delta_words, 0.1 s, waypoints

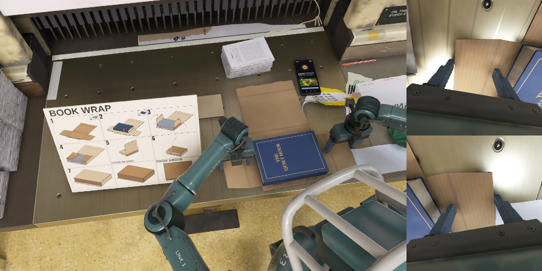R 437 1023 497, -4 100 -7, 98 5 21, 77. L 84 1023 439, 7 100 -4, 99 -6 13, 76. Base. Camera 1038, -2 88 47, 100 2 0

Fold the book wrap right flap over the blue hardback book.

R left 4 up 10 near 2 tipaway 8 cw 1 tipleft 5 close 1 L right 5 up 10 near 2 tipaway 9 ccw 1 tipright 2 close 1 B501500500
